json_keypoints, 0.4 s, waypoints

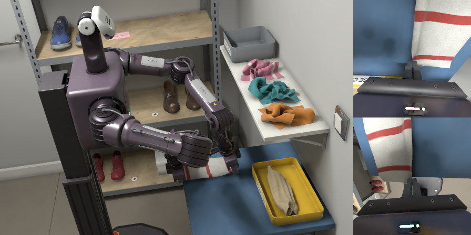R 296 -53 20, 7 26 -96, 2 -97 -26, 3. L 526 -52 21, 24 6 -97, -2 100 5, 2. Base. Camera 240 -1318 1207, 4 82 -57, 99 -12 -9
{"right": {"points": [287.6, -84.4, 135.5, 295.6, -42.3, 22.9, 296.0, -64.2, 17.0]}, "left": {"points": [497.6, -58.4, 137.0, 526.3, -40.5, 21.3, 526.7, -62.7, 20.1]}, "base": [0.0, 0.0, 0.000]}

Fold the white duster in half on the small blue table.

{"right": {"points": [288.3, -83.4, 135.7, 296.4, -40.2, 23.3, 296.8, -64.7, 16.8]}, "left": {"points": [497.9, -57.0, 136.3, 526.5, -40.2, 20.6, 526.9, -60.1, 19.5]}, "base": [0.0, -0.1, 0.000]}
